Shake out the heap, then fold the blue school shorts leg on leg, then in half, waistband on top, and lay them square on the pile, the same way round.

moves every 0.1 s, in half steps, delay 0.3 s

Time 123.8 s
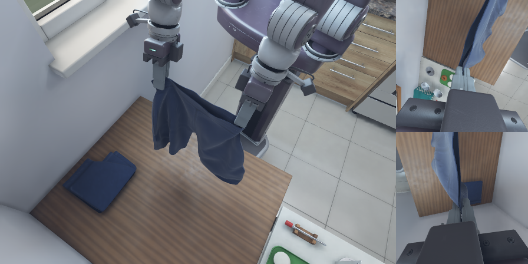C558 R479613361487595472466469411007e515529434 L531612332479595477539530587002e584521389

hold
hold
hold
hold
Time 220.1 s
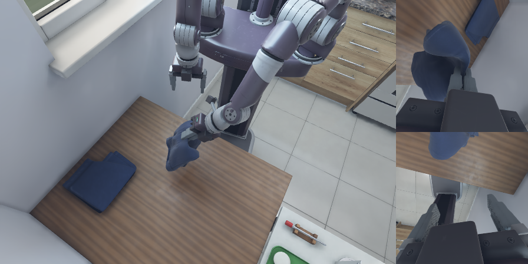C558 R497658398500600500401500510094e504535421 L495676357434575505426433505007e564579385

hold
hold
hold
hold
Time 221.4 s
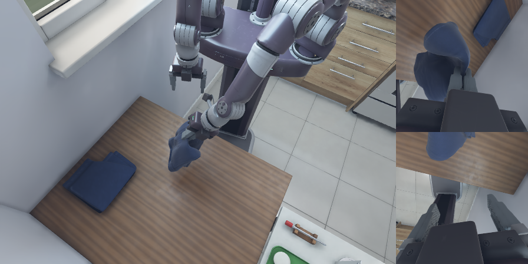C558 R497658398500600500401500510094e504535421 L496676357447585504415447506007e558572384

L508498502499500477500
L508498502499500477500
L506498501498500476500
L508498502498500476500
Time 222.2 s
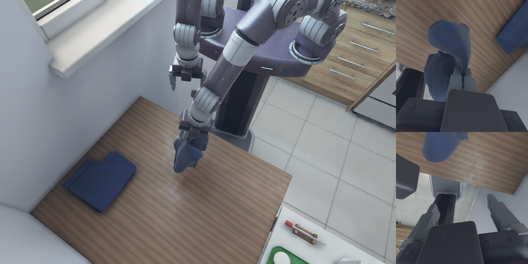C558 R497658398500600500401500510094e504535421 L498676357477597502403477507007e548567383

L508498502496500475500
L509498500497500477500
L504496500497500485500
hold
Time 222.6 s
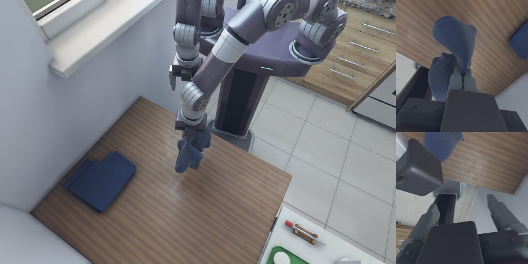C558 R497658398500600500401500510094e504535421 L499676357494600501400494508007e544570384

L503498502
hold
hold
hold
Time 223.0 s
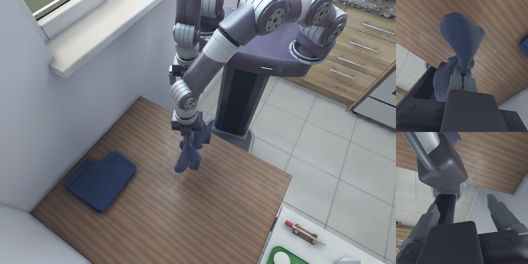C558 R497658398500600500401500510094e504535421 L499676357505600499400505508007e541573385

hold
hold
hold
hold
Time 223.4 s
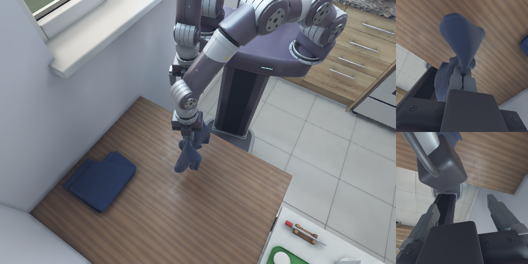C558 R497658398500600500401500510094e504535421 L500676357505600499400505508007e541573385

hold
hold
hold
hold
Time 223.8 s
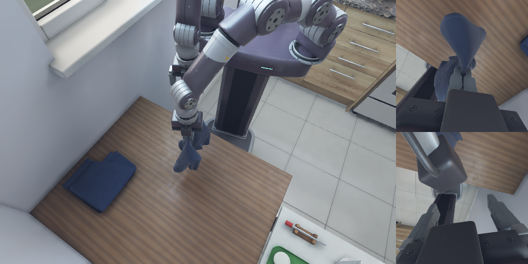C558 R497658398500600500401500510094e504535421 L499676357505600499400505508007e541573385

hold
hold
hold
hold
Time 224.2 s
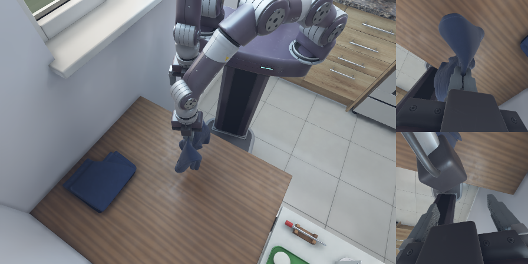C558 R497658398500600500401500510094e504535421 L499676357505600499400505508007e541573385

hold
hold
hold
hold
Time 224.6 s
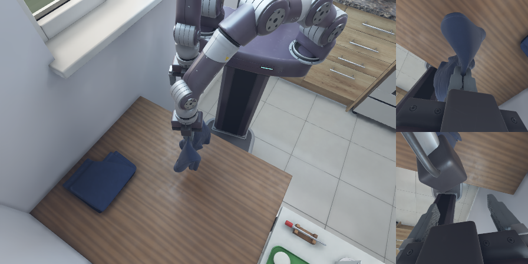C558 R497658398500600500401500510094e504535421 L499676357505600499400505508007e541573385

hold
hold
hold
hold
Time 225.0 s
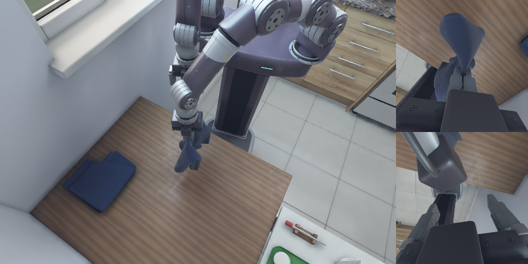C558 R497658398500600500401500510094e504535421 L499676357505600499400505508007e541573385

hold
hold
hold
hold
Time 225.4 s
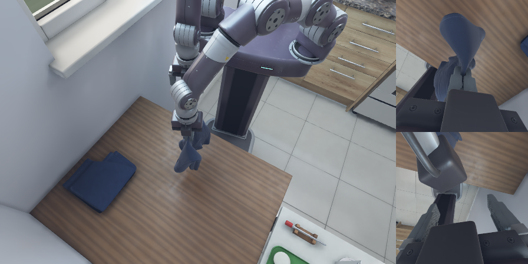C558 R497658398500600500401500510094e504535421 L499676357505600499400505508007e541573385

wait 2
R508498502 L506498494500494500500
R514500503 L508498486501490503500
R519500504e510504506 L511496481500490504500
R522502506500498500500e513506510 L511496481500490504500e507498495
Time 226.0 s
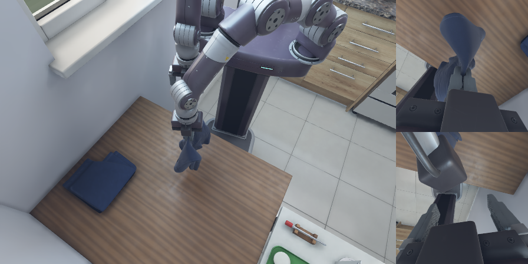C558 R497658398500600500401500510094e504535421 L500676357505600499400505507007e541573385

R524502507 L512496484500488504500e505496487
R524500507500498500500e510500499 L509496484500488504500e505494487
R526502508500498500500e512502500 L509498484500490504500e507498488
R526502508500496500500e513504501 L510500483501490503500e509502489
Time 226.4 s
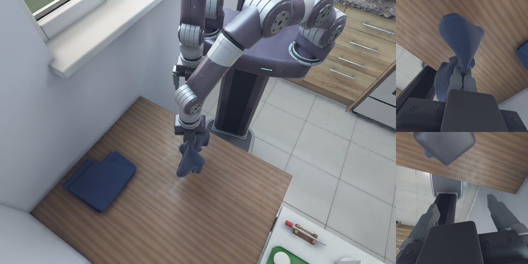C558 R500659399500600500400500509094e506536422 L501676353502600500400502500007e543573383

R527500506e513502498 L508494482500488504500e509498489
R528502507500498500500e513502498 L510496483498488503500e509498489
R527502506e513502498 L510498483498488503500e508498491
R527502506500498500500e513502498 L510498483500488504500e509500489
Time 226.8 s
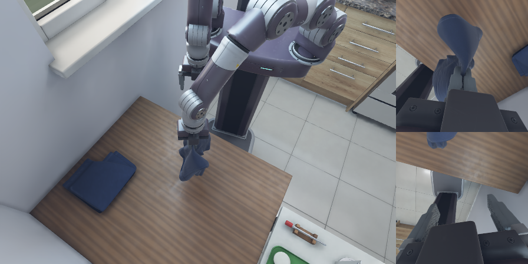C558 R505659400500600500400500508094e508536422 L503676349499600500400499491007e544572380

R524502507e512502502 L510496483500490504500
R522502506500498500500 L510496483498490503500
R519500506 L509498484498488503500
R516500504 L508498486500488504500
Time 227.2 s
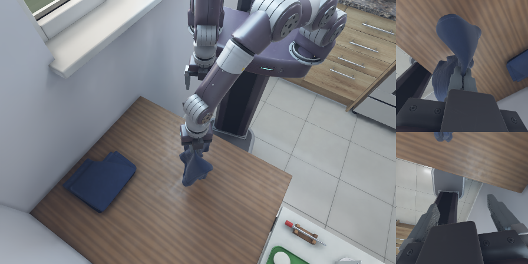C558 R510660401500600500400500506094e511536422 L504676345496600499402496483007e546571378

R510500503 L507498492
L504496498
hold
hold
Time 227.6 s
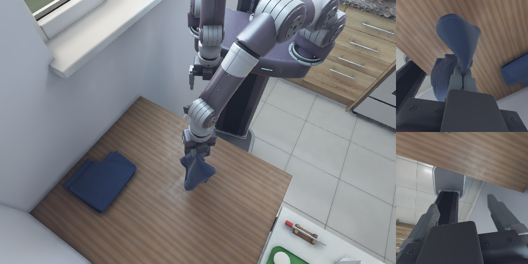C558 R514660402499600500400499506094e513536423 L506676341493600498403493476007e548571376

R501498503500498500500
B502500498
R503500502 B508498490
B519494478
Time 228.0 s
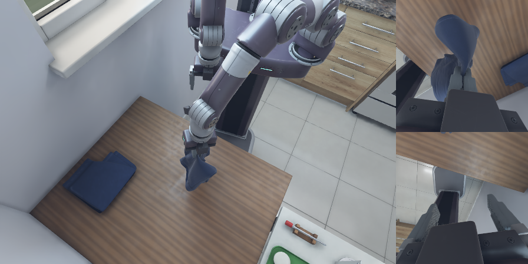C558 R514660402500600500400500506094e513537423 L506675341493600498403493476007e548571376

B531491465
B541488453
B549485442
B555482435
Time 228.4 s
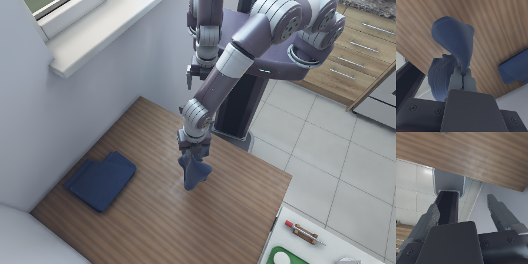C558 R510660400499600500400499509094e511537421 L499675340493600498402493480007e544571373

B559481431
R500498504 B561480429
B559480430
B556481433
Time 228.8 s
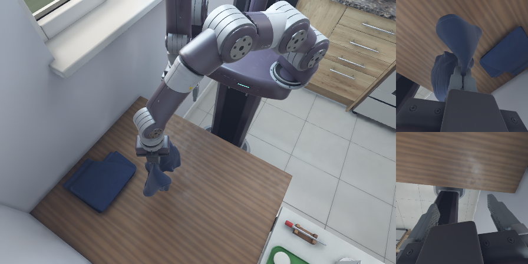C558 R484661390500600500404500529094e488537411 L462675333493600500400493500007e511571357

B551483439
B545486447
B535490459
B525493470
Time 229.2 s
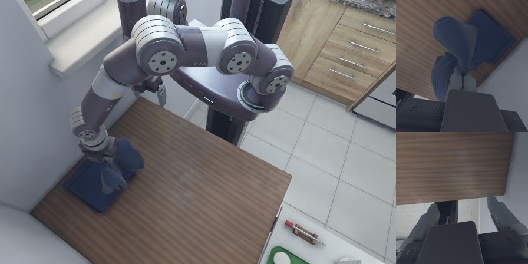C558 R460661387500600500411500545094e471537407 L428676335494600501402493517007e485571351

B513496484
hold
hold
hold
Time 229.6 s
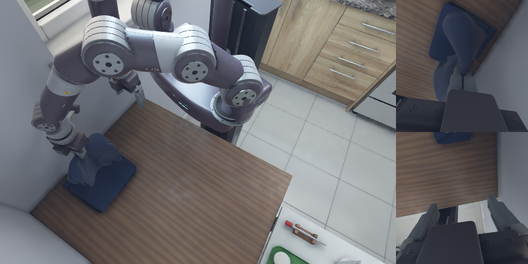C558 R445661388500600500416500555094e457536406 L407676340494600502404494528007e463571348

hold
hold
hold
R502498501
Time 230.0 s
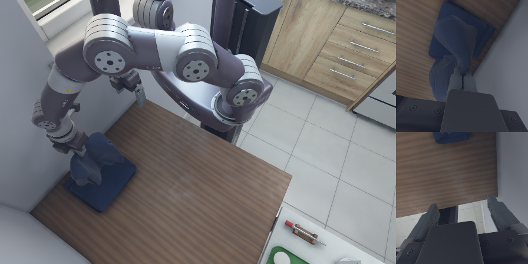C558 R446660388500600500417500555094e456537406 L408675340493600502404493528007e462571348

hold
hold
hold
hold
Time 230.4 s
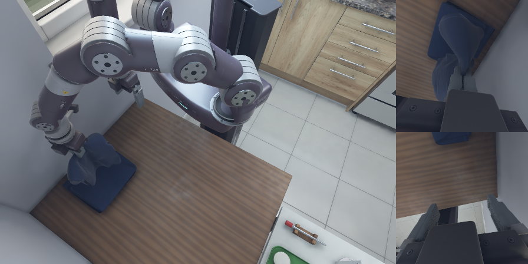C558 R445660388500600500417500555094e455537406 L407676340494600502404493528007e462571348

hold
hold
hold
hold
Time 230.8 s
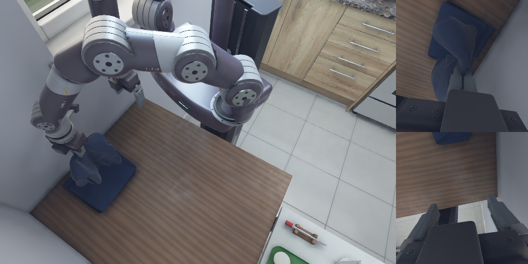C558 R445660388500600500417500555094e455537406 L407675340494600502404493528007e462571348

hold
hold
hold
hold
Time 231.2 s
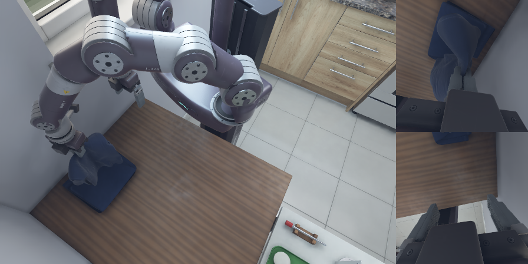C558 R445660388500600500417500555094e455537406 L408675340494600502404493528007e462571348

hold
hold
hold
hold
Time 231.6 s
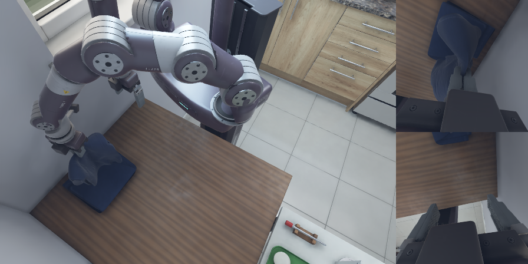C558 R445660388500600500417500555094e455537406 L407675340494600502404493528007e462571348

hold
hold
hold
hold
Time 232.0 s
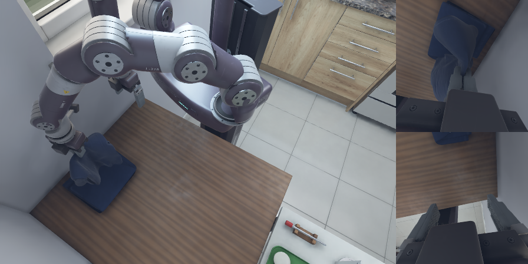C558 R445660388500600500417500555094e455537406 L407675340494600502404493528007e462571348

hold
hold
hold
hold
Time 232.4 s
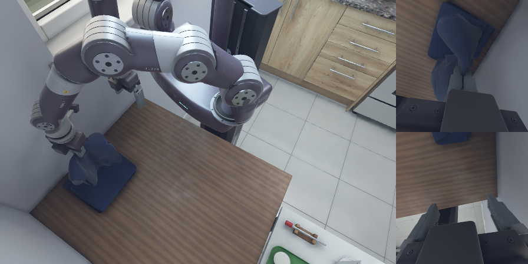C558 R445660388500600500417500555094e455537406 L407675340494600502404493528007e462571348

hold
hold
hold
hold
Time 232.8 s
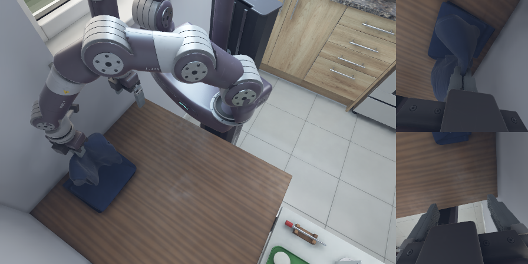C558 R445660388500600500417500555094e455537406 L407675340494600502404493528007e462571348

hold
hold
hold
hold
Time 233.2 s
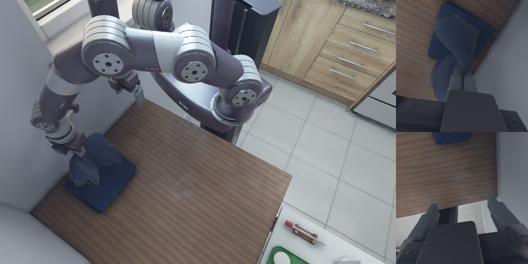C558 R445660388500600500417500555094e455537406 L407675340494600502404493528007e462571348

hold
hold
hold
hold
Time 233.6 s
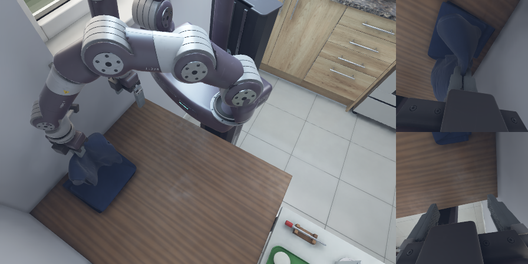C558 R445660388500600500417500555094e455537406 L407675340494600502404493528007e462571348

hold
L487502511501500503500
L470508520
L467514522501500503500
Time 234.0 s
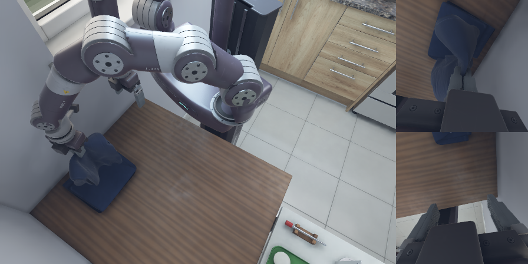C558 R445660388500600500417500555094e455537406 L407675340494600502404493528007e462571348

L469514522501500505500
L474516517
L478516515501502505500
L483518513501502505500
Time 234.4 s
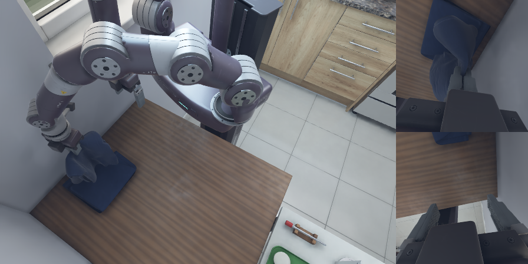C558 R445660388500600500417500555094e455537406 L402678343492600502404492528007e459575350

L487520511501500505500
L492520507501500505500
L495522504501500505500
L499524502
